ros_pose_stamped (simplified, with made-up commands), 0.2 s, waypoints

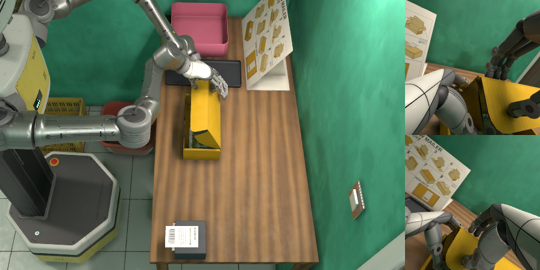R 682 181 1008, 13 1 -99, 99 4 13, 47, tips 13 19 134, 25 82 136, 7 82 136, -11 82 132. L 703 192 927, 3 -85 -53, -100 -4 0, 104, tips 9 11 133, 25 -112 135, 7 -113 135, -12 -113 132. Base. Camera 668 -899 2418, 1 52 -85, 100 4 4
right_pose: {position: {x: 0.6817, y: 0.1812, z: 1.0077}, orientation: {x: 0.692, y: 0.719, z: 0.049, w: 0.046}}
right_gripper: {position: 0.0470}
right_thumb: {thumb_x: 0.0133, thumb_y: 0.0187, thumb_z: 0.1342}
right_index: {index_x: 0.0247, index_y: 0.0818, index_z: 0.1356}
right_middle: {middle_x: 0.0068, middle_y: 0.0820, middle_z: 0.1355}
right_ring: {ring_x: -0.0112, ring_y: 0.0824, ring_z: 0.1315}
left_pose: {position: {x: 0.7030, y: 0.1921, z: 0.9269}, orientation: {x: 0.630, y: -0.607, z: 0.349, w: 0.335}}
left_gripper: {position: 0.1037}
left_thumb: {thumb_x: 0.0087, thumb_y: 0.0107, thumb_z: 0.1328}
left_index: {index_x: 0.0249, index_y: -0.1124, index_z: 0.1348}
left_middle: {middle_x: 0.0067, middle_y: -0.1126, middle_z: 0.1355}
left_ring: {ring_x: -0.0117, ring_y: -0.1131, ring_z: 0.1316}
base: {forward: 0.0000, left: 0.0000, turn_left: 0.000}

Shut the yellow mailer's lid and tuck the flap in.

right_pose: {position: {x: 0.6824, y: 0.1812, z: 1.0065}, orientation: {x: 0.692, y: 0.719, z: 0.050, w: 0.047}}
right_gripper: {position: 0.0460}
right_thumb: {thumb_x: 0.0136, thumb_y: 0.0192, thumb_z: 0.1342}
right_index: {index_x: 0.0247, index_y: 0.0821, index_z: 0.1356}
right_ring: {ring_x: -0.0112, ring_y: 0.0823, ring_z: 0.1315}
left_pose: {position: {x: 0.7030, y: 0.1920, z: 0.9271}, orientation: {x: 0.631, y: -0.607, z: 0.348, w: 0.336}}
left_thumb: {thumb_x: 0.0083, thumb_y: 0.0102, thumb_z: 0.1329}
left_index: {index_x: 0.0251, index_y: -0.1120, index_z: 0.1344}
left_middle: {middle_x: 0.0066, middle_y: -0.1125, middle_z: 0.1355}
left_ring: {ring_x: -0.0116, ring_y: -0.1124, ring_z: 0.1315}
base: {forward: 0.0000, left: 0.0001, turn_left: 0.000}
